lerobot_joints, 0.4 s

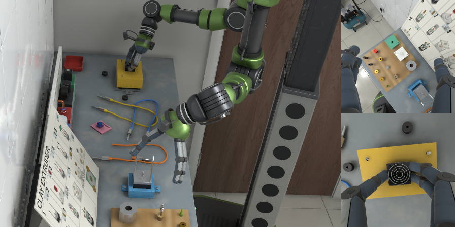R joints 7 2 81 44 -86 54, 518 -178 74, 33 10 -94, 29 -96 0, 33, tips 0 -23 143, 12 27 146, -12 26 146. L joints 80 -12 127 47 -92 74, 249 583 284, 23 51 -83, 91 -42 0, 126, tips 0 75 145, 12 -74 147, -12 -74 147. Torso joints 845. Base. Camera 91 1661 1281, 10 -79 -60, -97 -21 12
{"right_j1.pos": 7.1, "right_j2.pos": 2.1, "right_j3.pos": 80.9, "right_j4.pos": 44.3, "right_j5.pos": -86.2, "right_j6.pos": 54.1, "right_grip.pos": 26, "right_thumb_x.pos": 0.0, "right_thumb_y.pos": -23.4, "right_thumb_z.pos": 143.1, "right_index_x.pos": 11.5, "right_index_y.pos": 26.5, "right_index_z.pos": 145.9, "right_middle_x.pos": -11.5, "right_middle_y.pos": 26.4, "right_middle_z.pos": 145.9, "left_j1.pos": 79.7, "left_j2.pos": -12.4, "left_j3.pos": 127.0, "left_j4.pos": 46.9, "left_j5.pos": -92.0, "left_j6.pos": 74.3, "left_grip.pos": 100, "left_thumb_x.pos": 0.0, "left_thumb_y.pos": 75.2, "left_thumb_z.pos": 145.4, "left_index_x.pos": 11.5, "left_index_y.pos": -74.1, "left_index_z.pos": 146.5, "left_middle_x.pos": -11.5, "left_middle_y.pos": -74.1, "left_middle_z.pos": 146.5, "t1.pos": 844.5, "forward.pos": 0.0, "left.pos": 0.0, "turn_left.pos": 0.0}

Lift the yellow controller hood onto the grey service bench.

{"right_j1.pos": 7.1, "right_j2.pos": 0.7, "right_j3.pos": 90.9, "right_j4.pos": 44.2, "right_j5.pos": -92.4, "right_j6.pos": 60.1, "right_grip.pos": 14, "right_thumb_x.pos": 0.0, "right_thumb_y.pos": 13.3, "right_thumb_z.pos": 123.1, "right_index_x.pos": 11.5, "right_index_y.pos": -8.6, "right_index_z.pos": 130.9, "right_middle_x.pos": -11.5, "right_middle_y.pos": -9.2, "right_middle_z.pos": 130.9, "left_j1.pos": 79.8, "left_j2.pos": -12.4, "left_j3.pos": 127.0, "left_j4.pos": 46.9, "left_j5.pos": -92.0, "left_j6.pos": 74.3, "left_grip.pos": 100, "left_thumb_x.pos": 0.0, "left_thumb_y.pos": 75.2, "left_thumb_z.pos": 145.4, "left_index_x.pos": 11.5, "left_index_y.pos": -74.1, "left_index_z.pos": 146.5, "left_middle_x.pos": -11.5, "left_middle_y.pos": -74.1, "left_middle_z.pos": 146.5, "t1.pos": 844.6, "forward.pos": 0.1, "left.pos": 0.0, "turn_left.pos": 0.0}
